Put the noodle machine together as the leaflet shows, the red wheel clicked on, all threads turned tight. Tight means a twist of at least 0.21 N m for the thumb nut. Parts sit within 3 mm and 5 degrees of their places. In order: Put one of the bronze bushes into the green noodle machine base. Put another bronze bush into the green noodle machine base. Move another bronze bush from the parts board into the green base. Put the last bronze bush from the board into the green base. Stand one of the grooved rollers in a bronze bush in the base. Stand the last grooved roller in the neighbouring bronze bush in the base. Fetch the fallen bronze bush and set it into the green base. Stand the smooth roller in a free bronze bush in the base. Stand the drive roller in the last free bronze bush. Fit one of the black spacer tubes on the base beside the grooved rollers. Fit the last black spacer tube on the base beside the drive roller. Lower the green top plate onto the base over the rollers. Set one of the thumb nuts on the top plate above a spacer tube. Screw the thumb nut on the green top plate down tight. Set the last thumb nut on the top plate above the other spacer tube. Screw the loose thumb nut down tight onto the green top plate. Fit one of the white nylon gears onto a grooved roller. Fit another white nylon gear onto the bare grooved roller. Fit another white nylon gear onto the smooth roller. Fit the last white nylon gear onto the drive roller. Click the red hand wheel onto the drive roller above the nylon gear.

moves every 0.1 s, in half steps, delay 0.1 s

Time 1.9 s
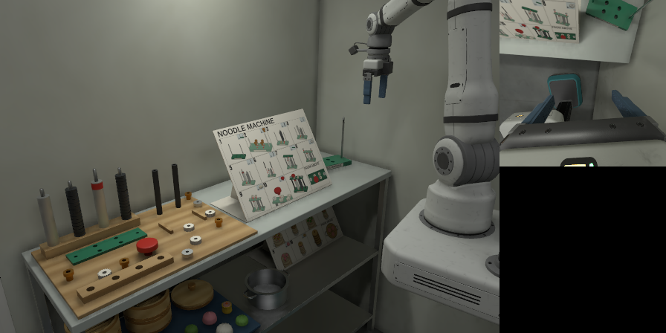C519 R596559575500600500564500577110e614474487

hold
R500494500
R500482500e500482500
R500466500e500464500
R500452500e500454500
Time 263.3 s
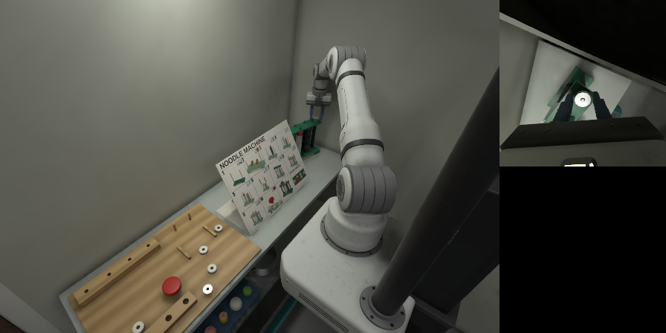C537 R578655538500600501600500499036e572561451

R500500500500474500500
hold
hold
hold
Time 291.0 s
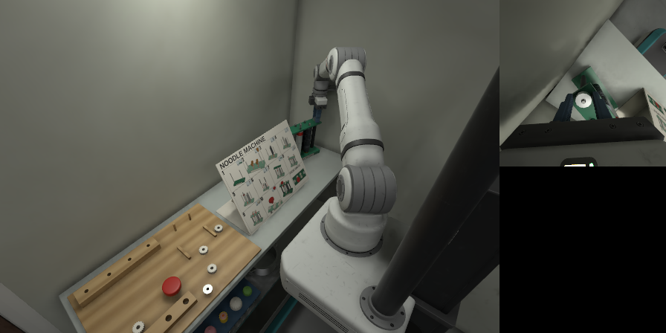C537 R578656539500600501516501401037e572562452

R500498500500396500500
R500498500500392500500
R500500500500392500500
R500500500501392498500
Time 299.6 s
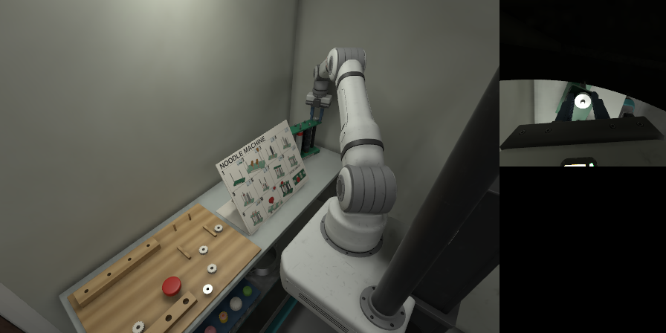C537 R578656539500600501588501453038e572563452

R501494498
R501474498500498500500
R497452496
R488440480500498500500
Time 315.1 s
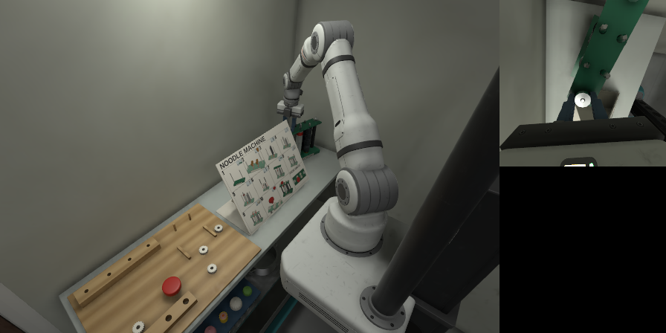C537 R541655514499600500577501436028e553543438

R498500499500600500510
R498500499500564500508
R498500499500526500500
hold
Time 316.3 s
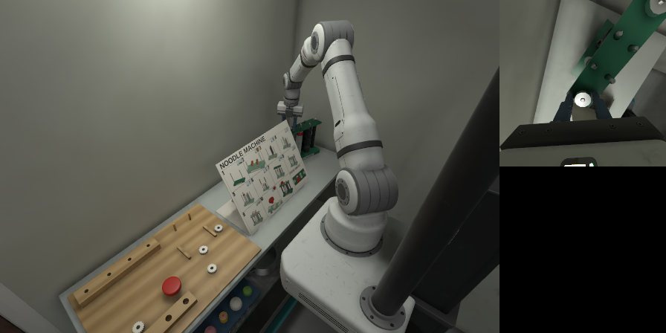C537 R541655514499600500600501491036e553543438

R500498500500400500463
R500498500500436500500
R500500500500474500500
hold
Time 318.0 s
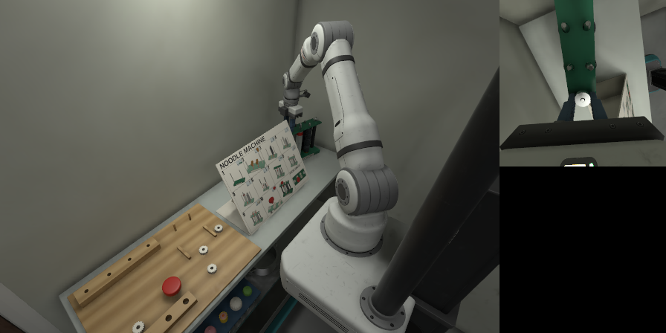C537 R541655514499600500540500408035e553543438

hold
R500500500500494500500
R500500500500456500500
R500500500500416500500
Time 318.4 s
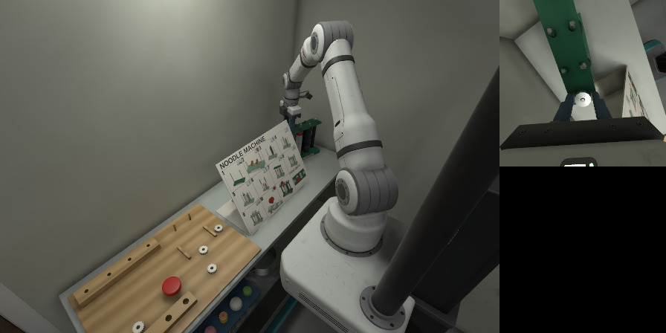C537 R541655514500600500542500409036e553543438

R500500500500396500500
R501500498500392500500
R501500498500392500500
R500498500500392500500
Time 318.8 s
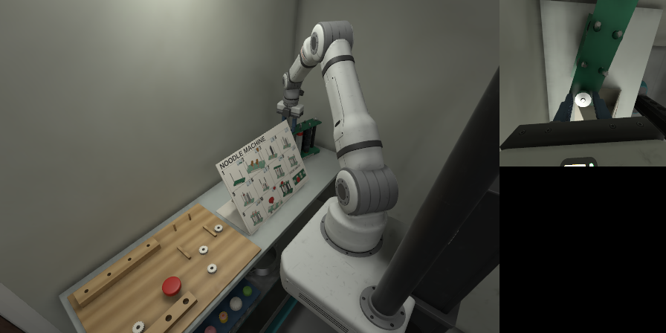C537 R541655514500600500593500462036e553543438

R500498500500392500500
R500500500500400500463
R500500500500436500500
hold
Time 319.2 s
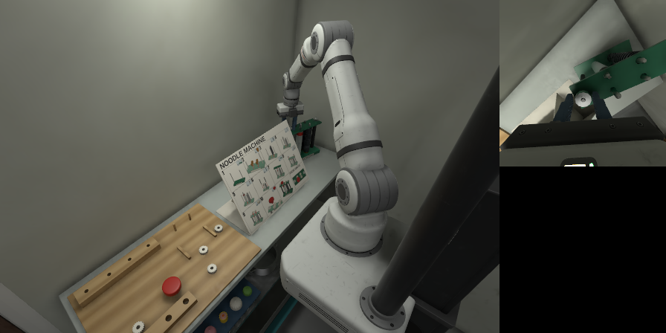C537 R541655514500600500594500534030e553543438

R498500499500496500500
R498500499500506500500
R498500499499544502500
R498500499500584500500
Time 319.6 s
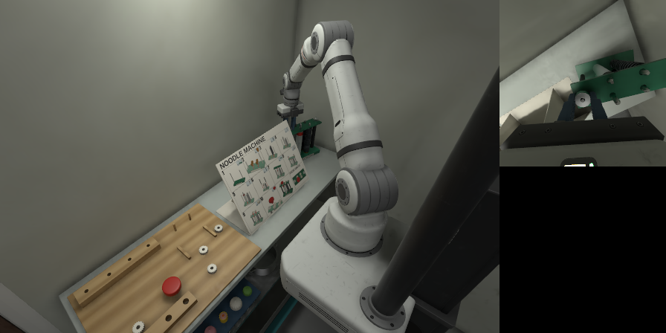C537 R541655514499600500596501527027e553543438

R498500499500606500500
R498500499499608502500
R498500499500608500500
R498500499500608500500
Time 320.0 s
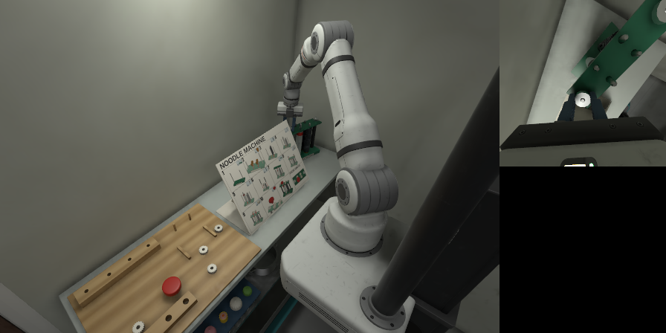C537 R541655514500600500588500452027e553543438

R498500499499608502500
R498500499500602500510
R498500499500566500500
hold
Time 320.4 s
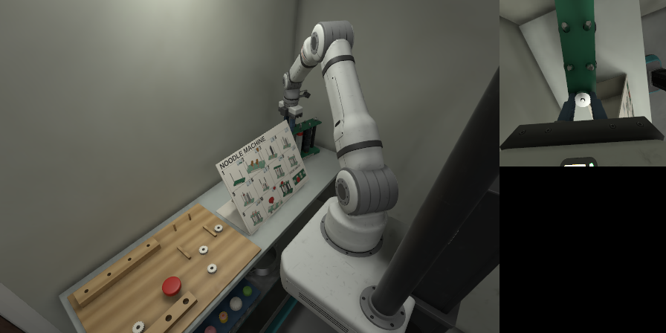C537 R541655514500600500542500409027e553543438

hold
hold
hold
R502500501500458500500
R502500501500414500500
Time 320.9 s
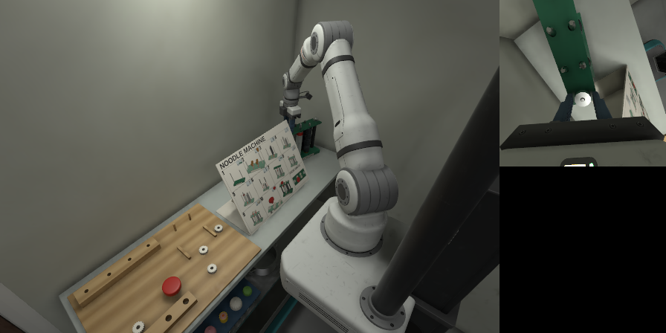C537 R541655514500600500548500412037e553543438

R500498500500394500500
R501498498500392500500
R501500498500392500500
R500500500500392500500
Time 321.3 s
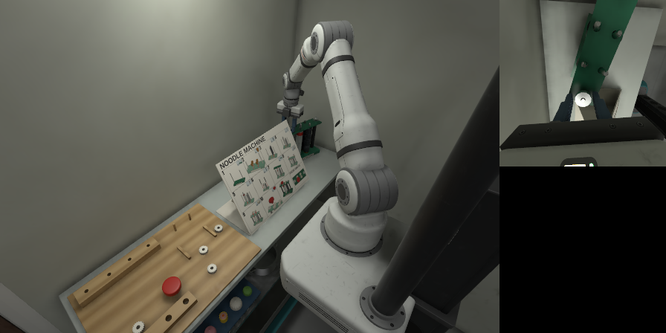C537 R541655514500600500592500462037e553543438

R500500500500392500500
R500500500500398500463
R500500500500434500500
hold
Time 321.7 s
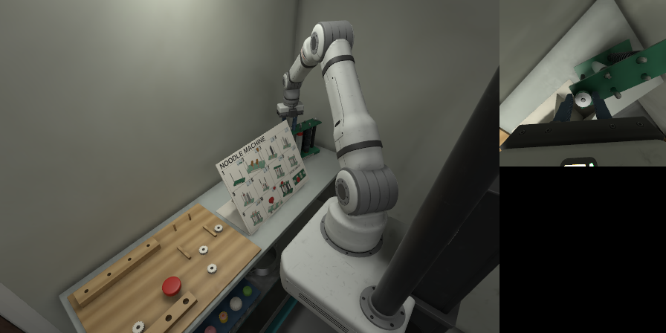C537 R541655514499600500594501534036e553543438

hold
hold
hold
R498498499500508500500
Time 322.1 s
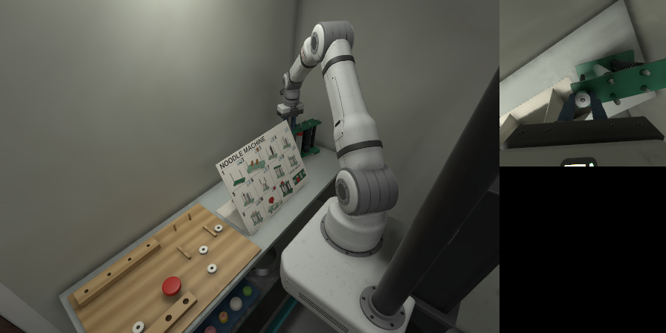C537 R541655514500600500592500538027e553543438

R498500499500544500500
R498500499500584500500
R498500499500604500500
R498500499500608500500
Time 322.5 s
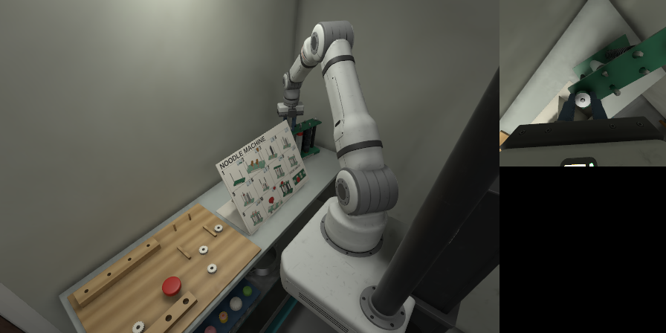C537 R541655514500600500599500490027e553543438

R498500499500610500500
R498500499500610500500
R498500499500610500500
R498500499500604500510
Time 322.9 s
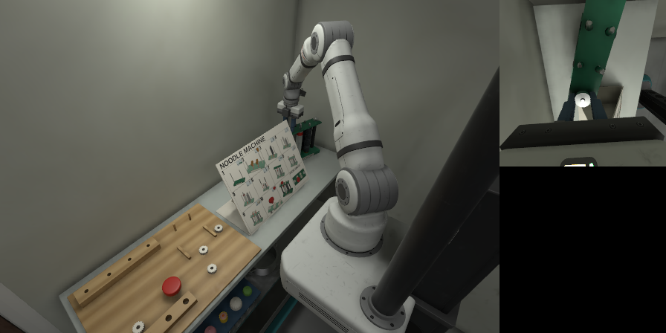C537 R541655514500600500563500423027e553543438

R498500499500566500500
R500500500500526500500
hold
R500498500500494500500
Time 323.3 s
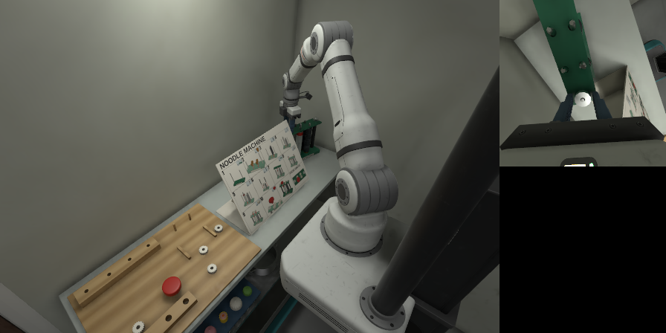C537 R541655514500600500538500408037e553543438

R500498500500456500500
R501498498500416500500
R501500498500396500500
R500500500500394500500
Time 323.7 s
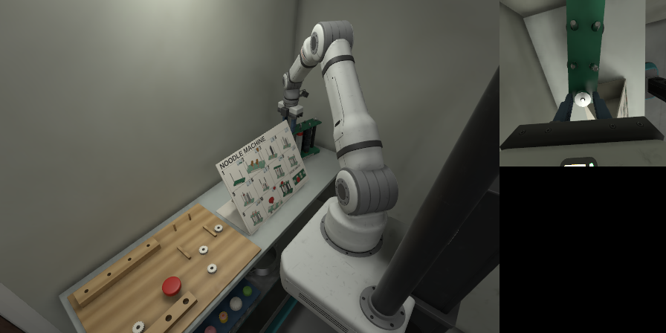C537 R541655514500600500583500445037e553543438

R500500500500392500500
R500500500500392500500
R500500500500392500500
R500500500500400500463
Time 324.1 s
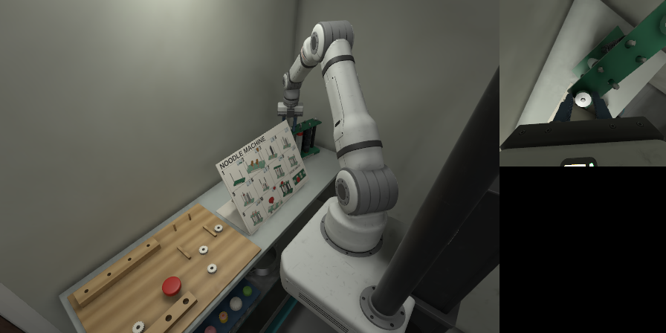C537 R541655514499600500599501510037e553543438

R500500500500436500500
R501500498500474500500
hold
R498500499500508500500
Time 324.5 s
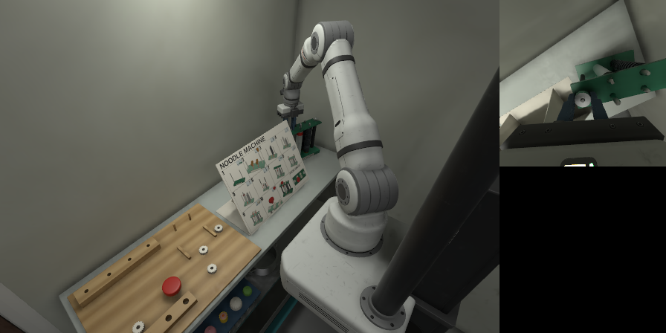C537 R541655514499600500592500539028e553543438

R498500499500546500500
R498500499500584500500
R498500499500604500500
R498500499500608500500
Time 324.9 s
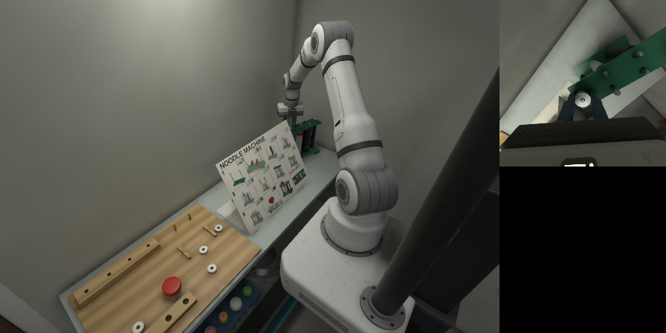C537 R541655514500600500599500490028e553543438

R498500499500610500500
R498500499499610502500
R498500499499608502500
R498500499500602500510
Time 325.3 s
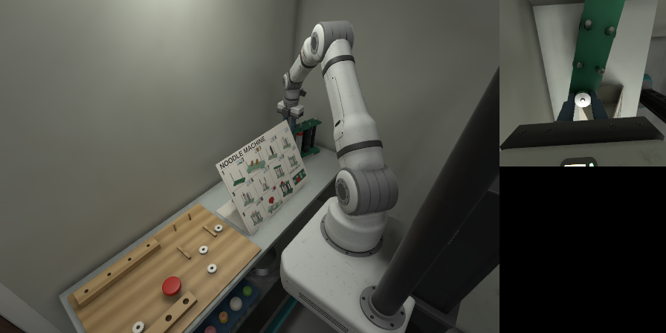C537 R541655514499600500563501422028e553543438

R498500499500564500509
R498500499500524500500
hold
R502498501500494500500
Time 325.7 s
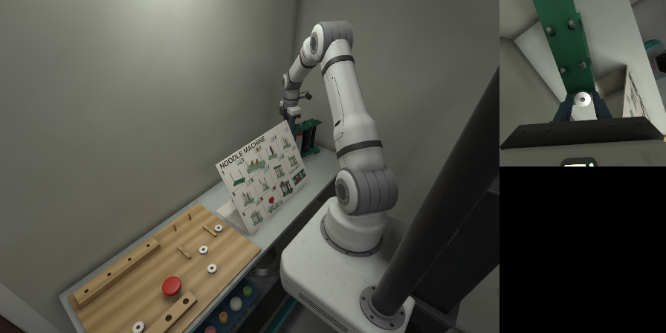C537 R541655514500600500538500408037e553543438

R502498501500456500500
R501500498500416500500
R501500498500396500500
R500500500500392500500
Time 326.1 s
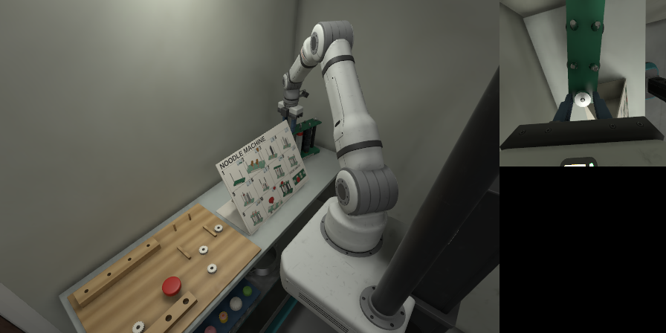C537 R541655514500600500578500437037e553543438

R500500500500392500500
R500500500500392500500
R500498500500392500500
R500498500500400500463
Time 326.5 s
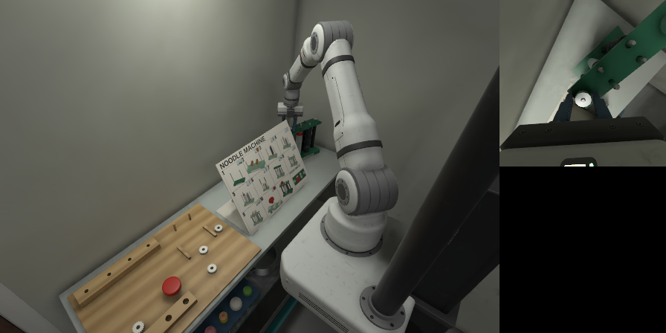C537 R541655514499600500599501510037e553543438

R500500500500436500500
hold
R500500500500496500500
R498500499500506500500
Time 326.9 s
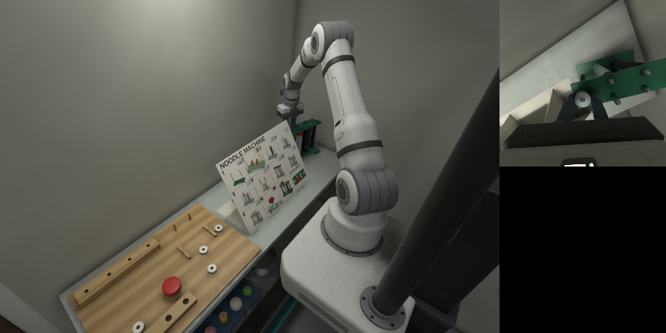C537 R541655514499600500593500538029e553543438

R498500499500544500500
R498500499500584500500
R498500499500604500500
R498500499500608500500
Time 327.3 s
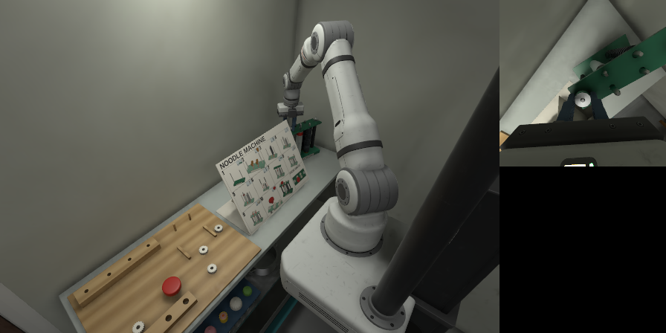C537 R541655514500600500599500490029e553543438

R498500499499610502500
R498500499499608502500
R498500499500608500500
R498500499500602500510
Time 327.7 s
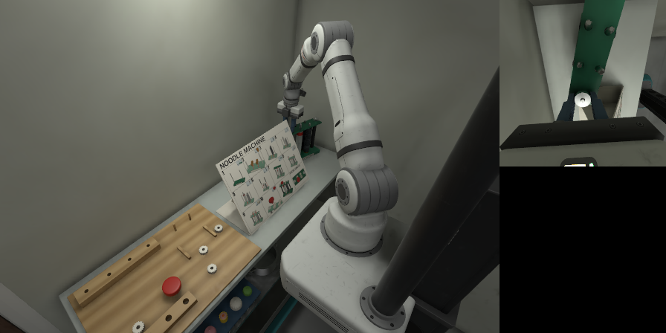C537 R541655514500600500563500422029e553543438

R498500499499566502508
hold
hold
R501500498500492500500
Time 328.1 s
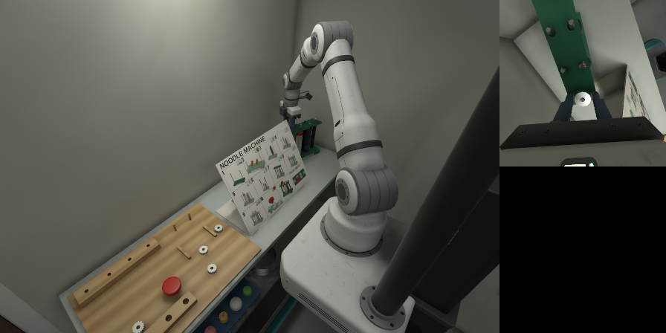C537 R541655514499600500538500408037e553543438

R503500499500456500500
R500500500500418500500
R500500500500396500500
R500500500500392500500
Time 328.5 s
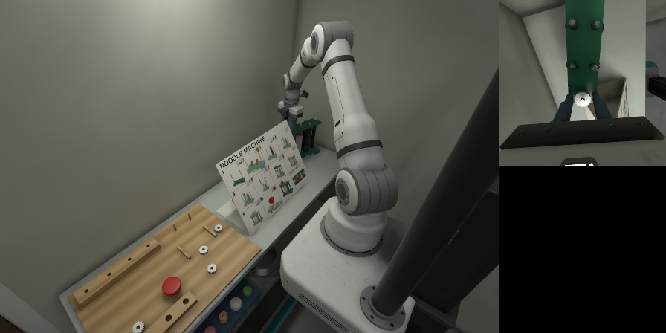C537 R541655514499600500577501437037e553543438

R500498500500392500500
R500498500502392501500
R500500500502392501500
R503500499500400500463
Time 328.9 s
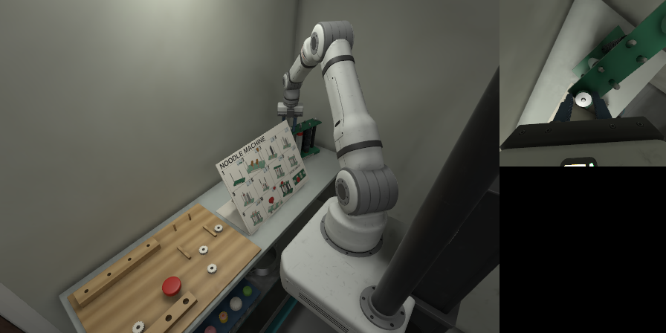C537 R541655514499600500599501510037e553543438

R503500499500436500500
R500500500500474500500
hold
hold
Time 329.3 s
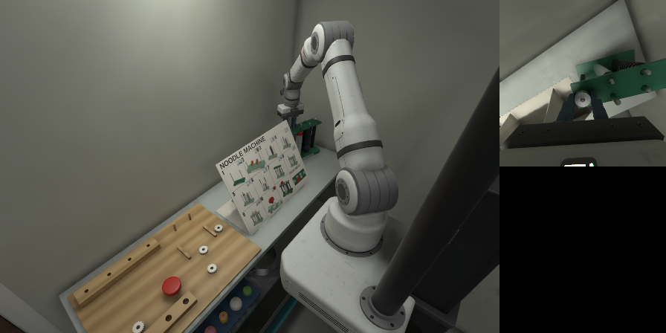C537 R541655514499600500592501538029e554543438

hold
R498500499500544500500
R498500499500588500500
R498500499500608500500
R498500499500608500500
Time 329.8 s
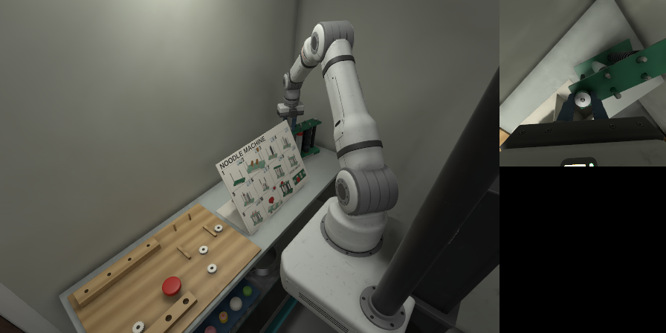C537 R541655514499600500600501499029e554543438

R498500499498608499500
R498500499498608499500
R498500499500608500500
R500500500500602500510
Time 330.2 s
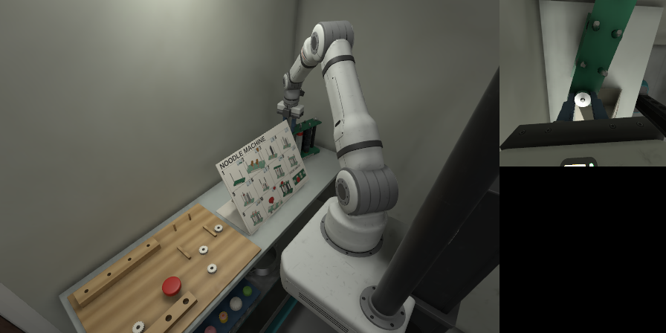C537 R541655514499600500570501429029e553543438

R500500500498566499508
hold
hold
R501498498502492501500
